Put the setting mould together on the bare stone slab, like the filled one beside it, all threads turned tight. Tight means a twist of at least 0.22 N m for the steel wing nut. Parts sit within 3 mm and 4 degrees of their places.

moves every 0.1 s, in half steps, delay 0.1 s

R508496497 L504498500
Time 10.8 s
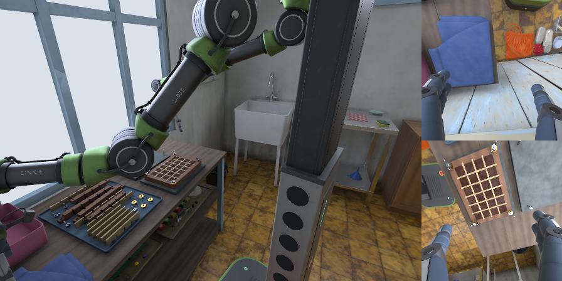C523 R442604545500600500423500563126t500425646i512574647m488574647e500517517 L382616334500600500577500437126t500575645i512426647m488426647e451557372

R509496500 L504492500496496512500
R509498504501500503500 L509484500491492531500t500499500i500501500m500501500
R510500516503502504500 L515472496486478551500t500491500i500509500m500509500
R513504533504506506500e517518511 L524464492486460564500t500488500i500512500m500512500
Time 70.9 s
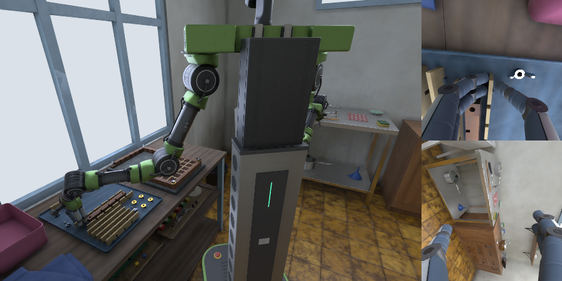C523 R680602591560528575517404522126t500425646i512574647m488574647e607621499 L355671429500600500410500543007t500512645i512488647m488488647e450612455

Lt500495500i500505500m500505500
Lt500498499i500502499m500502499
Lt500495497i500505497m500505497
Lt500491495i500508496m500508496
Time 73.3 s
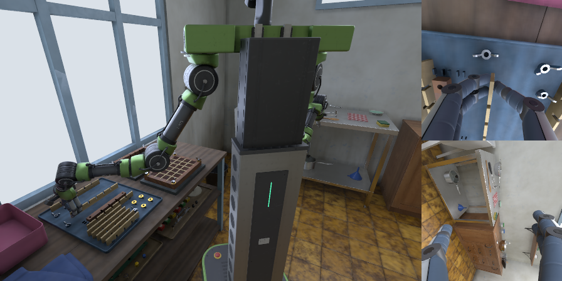C523 R680602591560528575517404522126t500425646i512574647m488574647e607621499 L344668441503600503409502542001t500509644i512491646m488490646e441607457

hold
hold
hold
hold
hold
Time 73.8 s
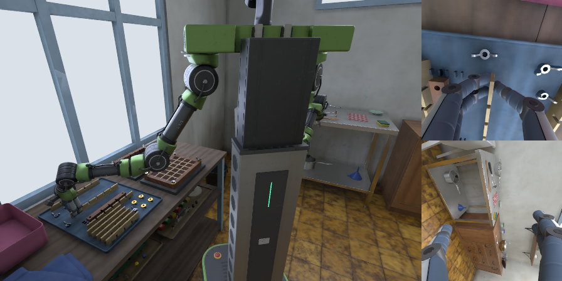C523 R680602591560528575517404522126t500425646i512574647m488574647e607621499 L344668441503600503409501542001t500509644i512491646m488490646e441607457

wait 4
L503502499
L504506497501498498500
L504510497t500492497i500508497
L501512498502498496500
L501510498
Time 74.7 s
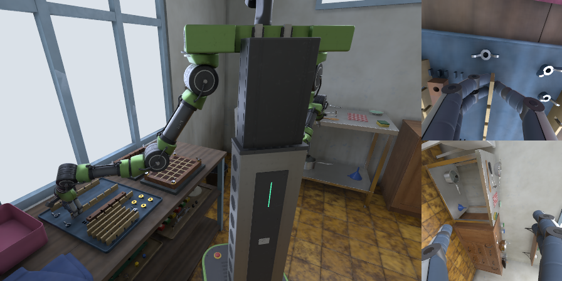C523 R680602591560528575517404522126t500425646i512574647m488574647e607621499 L344670441504600503409502541001t500509645i512491646m488490646e441607456

L501508498t500494497i500506497m500507497
Lt500498499i500502499m500502499
Lt500501500i500499500m500499500
Lt500502500i500498500m500498500
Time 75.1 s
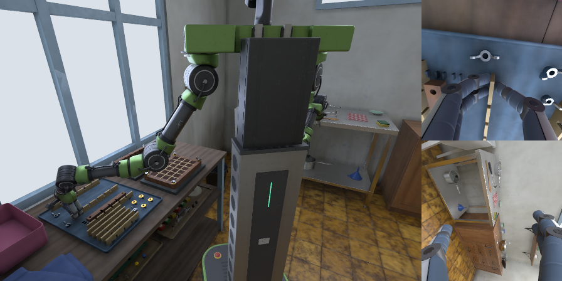C523 R680602591560528575517404522126t500425646i512574647m488574647e607621499 L344671440505600504409503541003t500510645i512490646m488490647e440606456

Lt500503500i500497500m500497500
Lt500503500i500497500m500497500
hold
Lt500502500i500498500
Lm500499500
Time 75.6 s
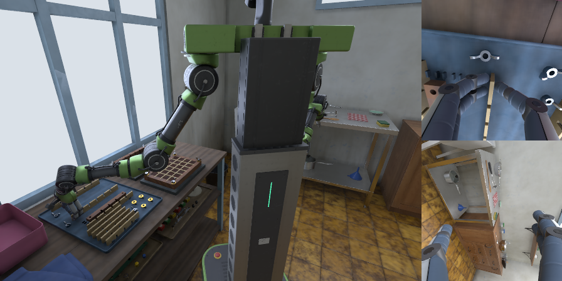C523 R680602591560528575517404522126t500425646i512574647m488574647e607621499 L344671440505600504409503541011t500514645i512486646m488486647e440606456

Lt500502501i500499500
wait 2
L502484501
L504468502
L513448506501500503500
L528440511500500504500t500504500i500496500m500496500
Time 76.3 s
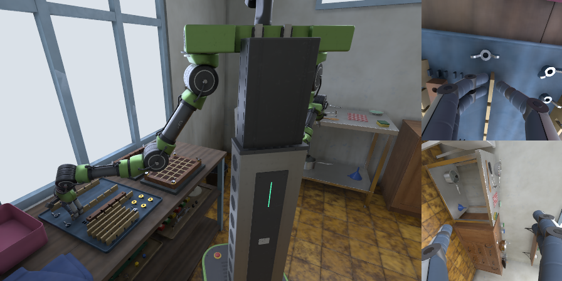C523 R680602591560528575517404522126t500425646i512574647m488574647e607621499 L344668441505600504409503541013t500516646i512486646m488486647e441607457

L558452526500500509500t500509500i500490500m500491500
L587470541500502513500i500491500
L616488555503502517500
L626496562503504517500m500497500
